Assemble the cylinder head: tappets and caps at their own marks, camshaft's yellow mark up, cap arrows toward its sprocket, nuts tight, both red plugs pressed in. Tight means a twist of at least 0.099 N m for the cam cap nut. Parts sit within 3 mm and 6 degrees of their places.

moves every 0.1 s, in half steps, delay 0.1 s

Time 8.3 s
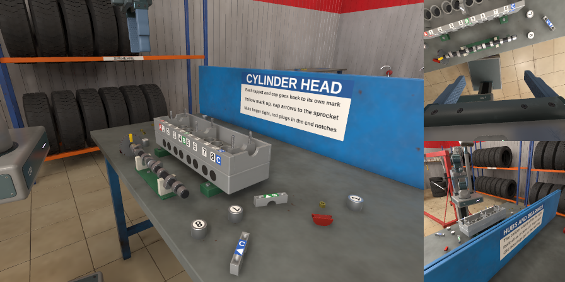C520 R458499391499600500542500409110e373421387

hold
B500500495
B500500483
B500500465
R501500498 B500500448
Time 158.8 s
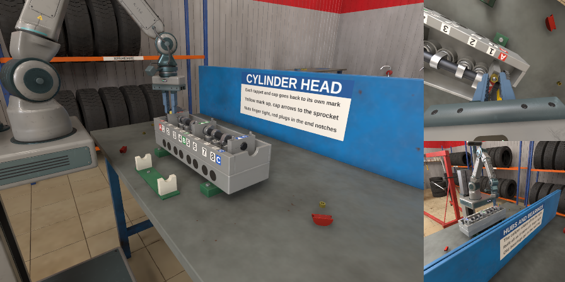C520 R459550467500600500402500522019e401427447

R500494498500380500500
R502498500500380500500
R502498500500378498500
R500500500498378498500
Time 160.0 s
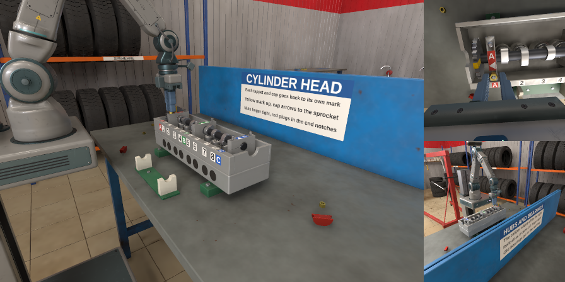C520 R459549467500600500573500432019e407427436

R500500500500378500500
R500500498498378500500
R500500500498378500500
R500500500500380500500
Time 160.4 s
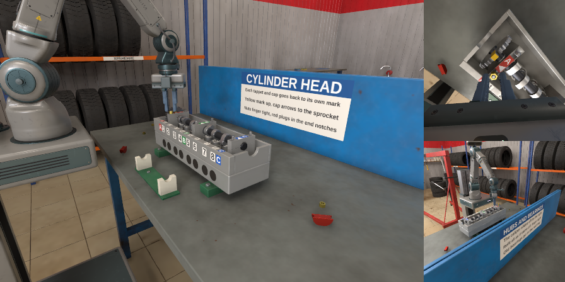C520 R459549467500600499599500513019e409427431

R500500500500380500500
R500502500500380498500
R500504502498378498500
R500508502498378500500
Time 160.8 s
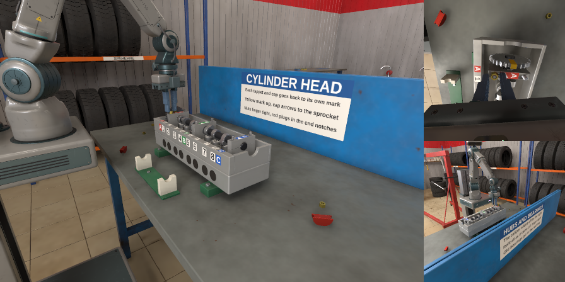C520 R459549467501600500554500584019e412427427

R500512502498386500481
R500508500500428500500
R498506500500472500500
hold
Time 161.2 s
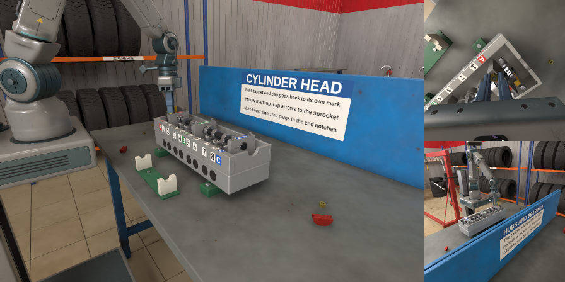C520 R459550467501600500502500600012e415428424

R498506500500510500500
R498506500502550502500
R498506500502596502500
R498506500502620502500
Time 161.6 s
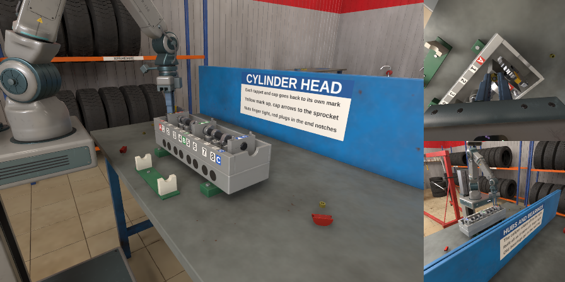C520 R459550467500600500534500594012e413428426

R498506500500626500500
R500506500500626500500
R500506500502626502500
R500506500502626502500
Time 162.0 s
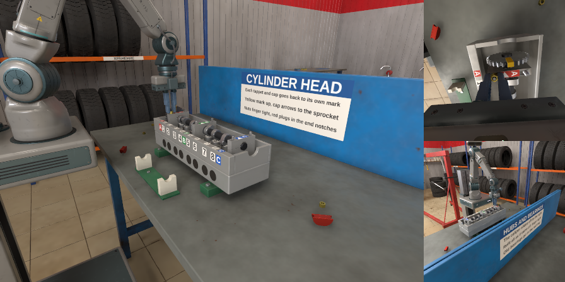C520 R459550467500600500594500534012e411427431

R500506500502628500500
R500506502500628500500
R500506502502626500500
R500506502502626500500
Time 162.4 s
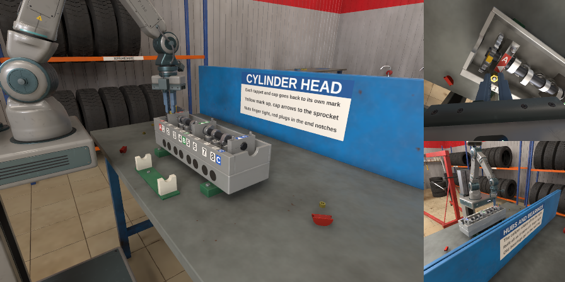C520 R459550467500600500579500439012e408427435

R500506500502626500500
R500506500502626502500
R500506500502628502500
R500506500502628500500
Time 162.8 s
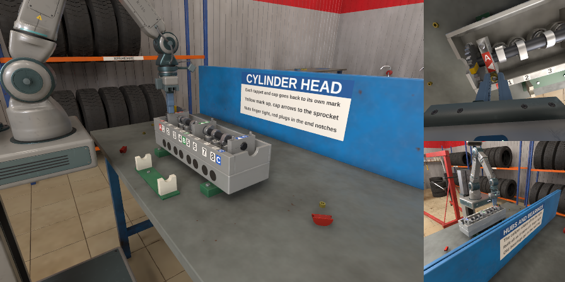C520 R459550467500600500514500401012e406427439

R500506500502626500500
R500506500502626500500
R500506500502628502500
R500506500502628502500
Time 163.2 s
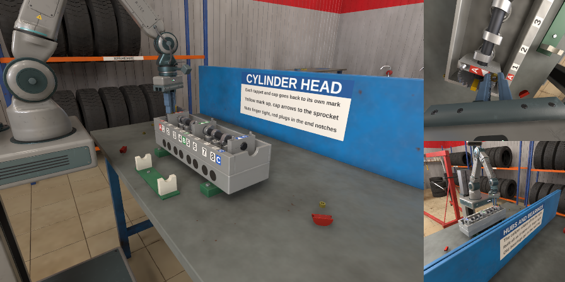C520 R459550467500600500432500427012e404427444

R500506500500626500500
R500506500500626500500
R500506500502626500500
R500506500502626500500
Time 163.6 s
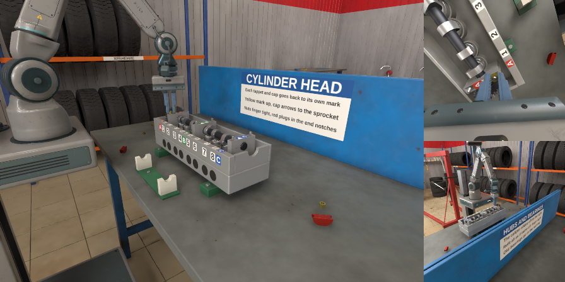C520 R459550467500600500400500506012e401428448

R500506500502620500500
R498506500500580502500
R498506500500536502500
hold
